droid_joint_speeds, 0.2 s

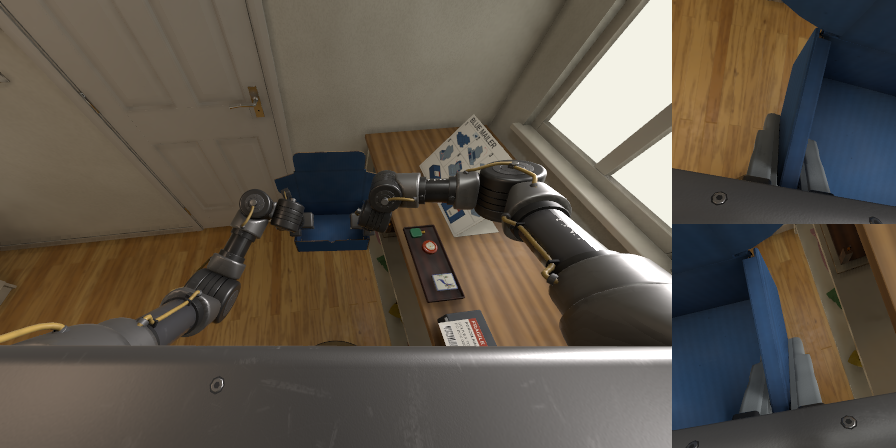R joints 71 16 -101 93 -65 -47 160, 562 -98 930, 48 0 -88, 2 -100 1, 9. L joints 28 6 -23 90 -84 -84 110, 559 127 923, 45 0 -89, 5 -100 2, 10. Torso joints 895. Base. Head 0 56. Camera 123 0 1579, 56 0 -83, 0 -100 0

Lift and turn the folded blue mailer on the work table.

[0.00, 0.00, 0.00, 0.02, -0.03, -0.01, 0.03, 0.94, -0.02, -0.03, 0.05, 0.02, -0.06, -0.03, 0.01, 0.92, 0.000, 0.141, -0.003, -0.28, 0.00, 0.00]
